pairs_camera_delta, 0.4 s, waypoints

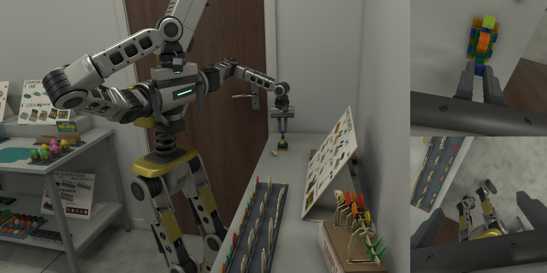R -68 -66 878, 10 94 34, -89 23 -38, 110. L 383 -29 1637, 10 93 34, -96 0 29, 15. Base. Camera 651, -10 -93 -34

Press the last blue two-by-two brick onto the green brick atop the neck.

R: position x=+0 y=+0 z=+0 | L: position x=+1 y=+10 z=+4 grip=-15 | base forward=+0 left=+0 turn_left=+0.0
